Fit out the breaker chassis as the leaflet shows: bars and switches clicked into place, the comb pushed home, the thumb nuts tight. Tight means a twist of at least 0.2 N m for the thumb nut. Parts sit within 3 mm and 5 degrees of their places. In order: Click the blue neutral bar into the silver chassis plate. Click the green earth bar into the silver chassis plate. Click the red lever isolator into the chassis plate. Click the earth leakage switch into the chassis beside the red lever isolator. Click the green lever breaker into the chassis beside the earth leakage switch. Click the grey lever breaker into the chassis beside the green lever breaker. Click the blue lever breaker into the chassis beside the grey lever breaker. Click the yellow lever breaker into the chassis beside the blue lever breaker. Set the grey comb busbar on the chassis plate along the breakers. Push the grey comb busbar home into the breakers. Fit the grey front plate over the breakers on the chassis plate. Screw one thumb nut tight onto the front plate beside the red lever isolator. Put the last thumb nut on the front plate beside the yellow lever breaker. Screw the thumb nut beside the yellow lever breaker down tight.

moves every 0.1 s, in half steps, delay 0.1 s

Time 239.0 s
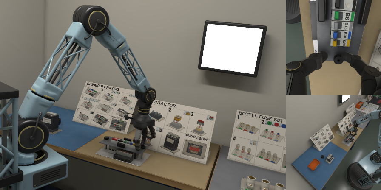C513 R512648592501600501536499593034t500474676i530625657m500531679r470624657e447497539

R507500489t500499500m500491498
Rm500488498
R499502496m500486497
Rm500484497
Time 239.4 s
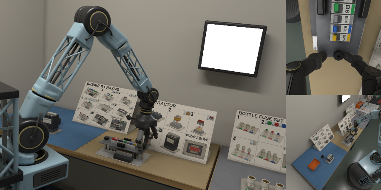C513 R513648591501600501537499593038t500473676i530625657m500534680r470624657e448497539

R499502496m500483496
R514502485m500482495
R533502476m500481495
R543502501m500480494
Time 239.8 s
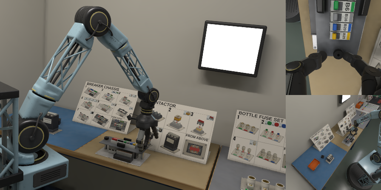C513 R515648590501600501537499593036t500473676i530625657m500532680r470624657e449497539

R537500545m500480494
R507500560m500495499
R471502540m500508503
R449498521m500511504
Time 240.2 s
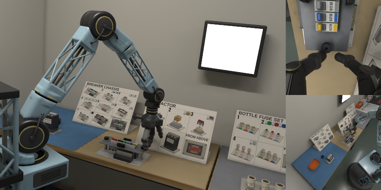C513 R521648596500600500537500593021t500470677i530625657m500513675r470624657e453501542

R438500529t500505499m500510503
R447502504t500509498
R460502456t500511497
R494498438t500504499
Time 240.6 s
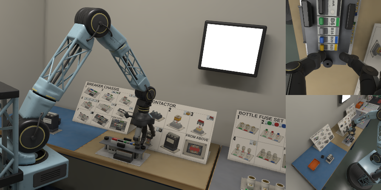C513 R510649598501600500537500593030t500471676i530625657m500524678r470624657e448499543

R529498460t500501500
R552502477t500499501
R561502473
R552500498t500499500m500491498
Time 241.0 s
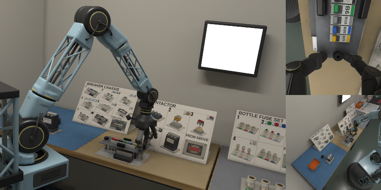C513 R515648590501600501536499593037t500473676i530625657m500533680r470624657e448497539

R539500546m500489497
R506500562m500496499
R469502539m500501500
R446498523m500502501
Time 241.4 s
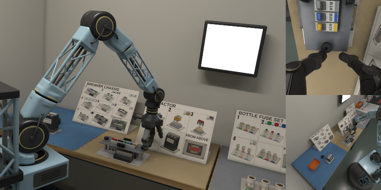C513 R521648596500600500537500593030t500470676i530625657m500523677r470624657e453501542

R438500531
R447500504t500509498
R461502454t500510498
R495498436t500505499
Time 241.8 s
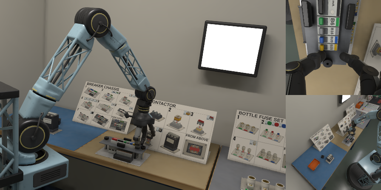C513 R509648598501600500537500593031t500471676i530625657m500525678r470624657e448498543

R529498460t500501500
R551502479
R559502473t500499501m500495499
R552500498m500490497
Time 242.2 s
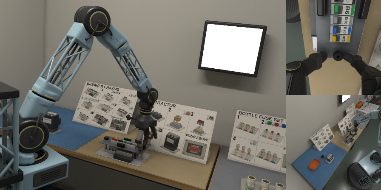C513 R515648590501600501536499593036t500474675i530625657m500533680r470624657e448497539

R539500546t500499500m500489497
R508502562m500496499
R471502540m500500501
R448498523m500502501
